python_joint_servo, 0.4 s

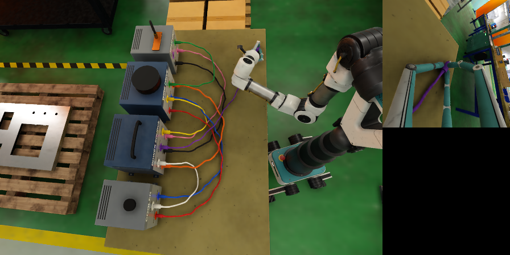R joints 3 -8 46 103 -65 -90 141, 113 -634 14, -56 -64 -53, -82 38 42, 13, tips 0 -13 198, 9 5 197, -11 9 199. Torso joints 408. Base. Camera 580 96 1089, 2 -34 -94, -96 27 -12
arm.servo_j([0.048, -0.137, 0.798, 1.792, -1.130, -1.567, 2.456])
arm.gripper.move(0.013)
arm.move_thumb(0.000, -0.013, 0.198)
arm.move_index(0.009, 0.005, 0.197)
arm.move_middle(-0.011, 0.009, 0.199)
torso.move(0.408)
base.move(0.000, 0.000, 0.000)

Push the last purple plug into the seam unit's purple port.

arm.servo_j([0.044, -0.129, 0.787, 1.816, -1.120, -1.594, 2.434])
arm.gripper.move(0.000)
arm.move_thumb(0.000, -0.002, 0.194)
arm.move_index(-0.003, -0.001, 0.193)
arm.move_middle(0.004, -0.005, 0.192)
